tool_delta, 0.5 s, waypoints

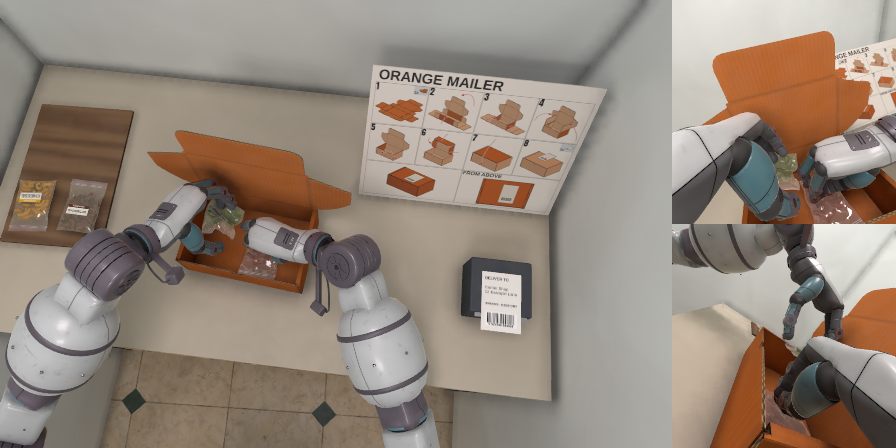R -165 979 277, -40 89 23, -81 -46 36, 0, tips 20 54 152, 31 63 155, 7 62 153. L -221 884 286, 37 93 6, -17 13 -98, 62, tips 22 -17 153, 30 -99 154, 6 -99 155. Base. Camera 1895, 0 95 31, 100 0 0

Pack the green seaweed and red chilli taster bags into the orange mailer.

R500500500t505527487i498479490m500492496 L500500500500500500501t500501500i500500500m499500500
